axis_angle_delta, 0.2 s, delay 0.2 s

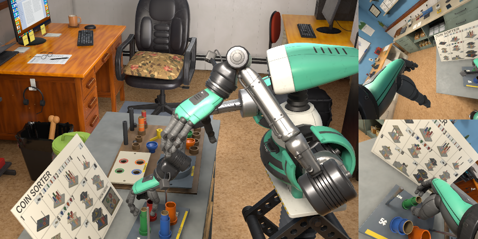R 530 92 101, 0 3 -100, 96 -29 -1, 38, tips 15 21 124, 24 73 126, 7 73 125, -10 40 63, -21 39 57. L 425 331 480, 0 -1 -100, -96 -26 0, 96, tips 15 12 123, 21 -106 124, 4 -106 125, -13 -107 122, -28 -104 102. Base. Camera 548 1185 977, -10 -89 -45, -99 11 1

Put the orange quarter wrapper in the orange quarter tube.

right position: 0.0 0.0 0.2; gripper: 3.8; thumb: 0.0 0.0 0.0; index: 0.0 0.0 0.0; middle: 0.0 0.0 0.0; ring: 0.0 0.0 0.3; little: 0.0 0.0 0.2
left position: 0.0 0.0 0.0
base: 0.0 0.0 0.0
